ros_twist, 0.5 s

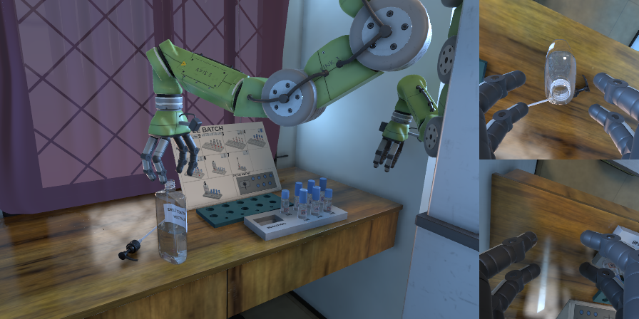R 357 -349 922, 18 9 -98, -39 92 1, 41, tips 19 -29 146, 18 29 147, -18 29 146, -18 -29 146. L 391 375 980, 0 1 -100, -42 91 1, 66, tips 18 41 146, 18 -41 146, -18 -41 146, -18 41 146. Base. Camera -331 592 1206, 85 -47 -25, -48 -88 1

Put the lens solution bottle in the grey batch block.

right_twist: {linear: {x: 0.000, y: 0.000, z: 0.000}, angular: {x: 0.00, y: 0.00, z: 0.00}}
right_gripper: {position: 0.041}
right_thumb: {thumb_x: 0.000, thumb_y: 0.000, thumb_z: 0.000}
right_index: {index_x: 0.000, index_y: 0.000, index_z: 0.000}
right_middle: {middle_x: 0.000, middle_y: 0.000, middle_z: 0.000}
right_ring: {ring_x: 0.000, ring_y: 0.000, ring_z: 0.000}
left_twist: {linear: {x: 0.006, y: 0.006, z: -0.114}, angular: {x: 0.00, y: 0.00, z: -0.02}}
left_gripper: {position: 0.065}
left_thumb: {thumb_x: 0.000, thumb_y: -0.004, thumb_z: 0.000}
left_index: {index_x: 0.000, index_y: 0.003, index_z: 0.000}
left_middle: {middle_x: 0.000, middle_y: 0.002, middle_z: -0.001}
left_ring: {ring_x: 0.000, ring_y: -0.003, ring_z: 0.000}
cmd_vel: {linear: {x: 0.000, y: 0.000}, angular: {z: 0.000}}
